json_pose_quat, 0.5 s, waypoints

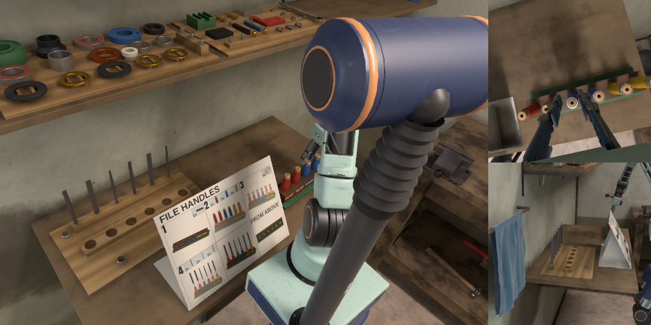R 395 -363 144, 25 3 -97, 11 -99 -1, 38. Base. Camera -199 480 942, 57 -50 -65, -60 -80 9
{"arm": {"position": [0.395, -0.363, 0.144], "rotation": [0.010, -0.990, -0.054, -0.129], "gripper": 0.038}, "base": [0.000, 0.000, 0.000]}

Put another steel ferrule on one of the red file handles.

{"arm": {"position": [0.449, -0.229, 0.176], "rotation": [0.006, -0.996, -0.042, -0.082]}}
